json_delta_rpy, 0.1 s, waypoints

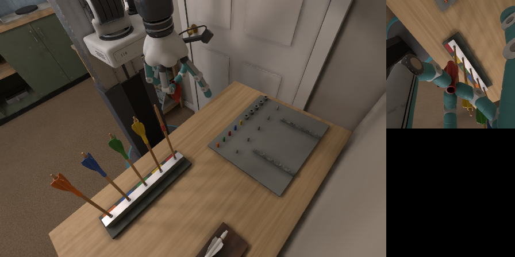R 531 -108 396, -4 4 -100, -1 -100 -4, 9, tips 0 -13 132, 93 -31 143, 8 10 132, -8 10 132, -97 -31 142. Base. Camera 889 -357 718, -50 41 -76, 72 68 -11

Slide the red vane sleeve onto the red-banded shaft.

{"arm": {"position": {"x": -34.8, "y": -46.3, "z": 41.2}, "rotation": {"roll": -1.6, "pitch": -2.2, "yaw": -0.3}, "grip": 0.00, "thumb": {"thumb_x": 0.0, "thumb_y": 3.5, "thumb_z": -2.9}, "index": {"index_x": -0.3, "index_y": 0.0, "index_z": 0.2}, "middle": {"middle_x": -2.0, "middle_y": -2.2, "middle_z": -1.8}, "ring": {"ring_x": 2.1, "ring_y": -2.1, "ring_z": -1.9}, "little": {"little_x": -4.7, "little_y": -1.4, "little_z": -3.7}}, "base": {"forward": -0.1, "left": -0.7, "turn_left": 0.0}}
